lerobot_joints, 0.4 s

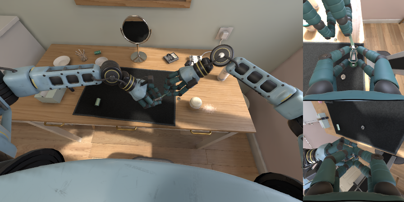R joints 57 45 -64 103 -72 68 -42, 423 -31 193, -20 72 -66, -12 -69 -71, 0, tips 19 -7 131, 19 6 130, -19 8 131, -19 -8 131. L joints 73 52 -93 119 -84 41 -124, 392 15 151, 0 -70 -71, -100 -1 0, 14, tips 19 15 130, 19 -15 130, -19 -17 130, -19 16 130. Torso joints 686. Base. Head 6 60. Camera 120 7 618, 49 5 -87, 10 -100 0
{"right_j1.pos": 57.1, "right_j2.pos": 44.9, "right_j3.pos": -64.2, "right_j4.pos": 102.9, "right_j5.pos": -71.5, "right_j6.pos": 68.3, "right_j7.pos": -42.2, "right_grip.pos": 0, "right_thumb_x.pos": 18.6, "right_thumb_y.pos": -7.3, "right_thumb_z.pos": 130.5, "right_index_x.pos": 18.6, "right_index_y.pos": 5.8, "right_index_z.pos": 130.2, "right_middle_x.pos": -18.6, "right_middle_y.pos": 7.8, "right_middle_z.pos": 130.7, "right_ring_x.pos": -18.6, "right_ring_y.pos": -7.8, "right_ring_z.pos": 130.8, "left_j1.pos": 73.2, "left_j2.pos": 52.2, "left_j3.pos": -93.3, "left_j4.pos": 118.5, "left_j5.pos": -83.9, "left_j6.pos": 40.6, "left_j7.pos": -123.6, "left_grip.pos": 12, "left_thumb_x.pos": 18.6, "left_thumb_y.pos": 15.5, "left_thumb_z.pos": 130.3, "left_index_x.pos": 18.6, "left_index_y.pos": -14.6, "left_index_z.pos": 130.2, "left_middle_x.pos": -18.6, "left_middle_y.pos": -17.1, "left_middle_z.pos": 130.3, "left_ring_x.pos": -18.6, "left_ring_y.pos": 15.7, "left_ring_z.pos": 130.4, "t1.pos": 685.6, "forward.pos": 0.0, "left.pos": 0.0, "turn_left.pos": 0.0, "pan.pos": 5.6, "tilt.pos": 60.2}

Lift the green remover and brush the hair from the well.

{"right_j1.pos": 49.9, "right_j2.pos": 55.8, "right_j3.pos": -65.9, "right_j4.pos": 110.1, "right_j5.pos": -65.3, "right_j6.pos": 52.9, "right_j7.pos": 5.1, "right_grip.pos": 0, "right_thumb_x.pos": 18.6, "right_thumb_y.pos": -5.3, "right_thumb_z.pos": 129.8, "right_index_x.pos": 18.6, "right_index_y.pos": 2.6, "right_index_z.pos": 128.8, "right_middle_x.pos": -18.6, "right_middle_y.pos": 3.1, "right_middle_z.pos": 129.4, "right_ring_x.pos": -18.6, "right_ring_y.pos": -3.1, "right_ring_z.pos": 129.4, "left_j1.pos": 73.2, "left_j2.pos": 52.2, "left_j3.pos": -93.3, "left_j4.pos": 118.5, "left_j5.pos": -83.9, "left_j6.pos": 40.6, "left_j7.pos": -123.6, "left_grip.pos": 0, "left_thumb_x.pos": 18.6, "left_thumb_y.pos": 0.4, "left_thumb_z.pos": 124.6, "left_index_x.pos": 18.6, "left_index_y.pos": 12.4, "left_index_z.pos": 116.1, "left_middle_x.pos": -18.6, "left_middle_y.pos": 13.8, "left_middle_z.pos": 113.3, "left_ring_x.pos": -18.6, "left_ring_y.pos": -16.3, "left_ring_z.pos": 111.4, "t1.pos": 685.6, "forward.pos": 0.0, "left.pos": 0.0, "turn_left.pos": 0.0, "pan.pos": 5.6, "tilt.pos": 60.2}
